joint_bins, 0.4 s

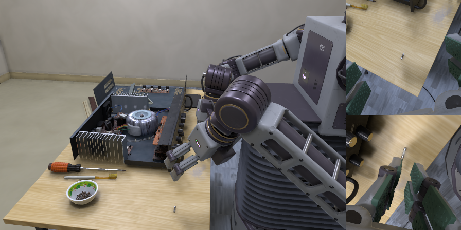R joints 60 12 -73 106 56 -96 -18, 446 121 62, 15 16 -97, -96 -19 -18, 16. L joints -4 54 28 124 -95 97 -27, 464 391 183, 35 -42 -84, -77 -64 1, 112. Torso joints 9. Camera 445 903 558, 12 -89 -45, -99 -13 0

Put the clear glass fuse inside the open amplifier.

132 107 124 87 142 117 116 36 128 128 128 128 128 128 128 254 128
